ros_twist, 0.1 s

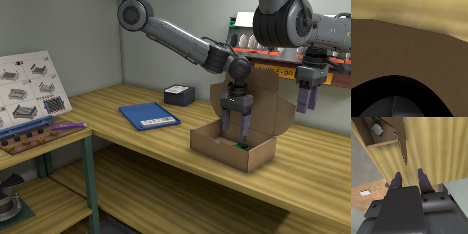R 382 -142 197, -4 3 -100, 97 24 -3, 45. L 266 35 86, 0 0 -100, 23 -97 0, 65. Base. Camera -419 -751 512, 47 81 -35, 87 -50 0

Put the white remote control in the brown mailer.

right_twist: {linear: {x: 0.000, y: 0.000, z: 0.000}, angular: {x: 0.00, y: 0.00, z: 0.00}}
right_gripper: {position: 0.045}
left_twist: {linear: {x: -0.054, y: 0.169, z: 0.075}, angular: {x: -0.01, y: -0.01, z: -0.20}}
left_gripper: {position: 0.065}
cmd_vel: {linear: {x: 0.000, y: 0.000}, angular: {z: 0.00}}
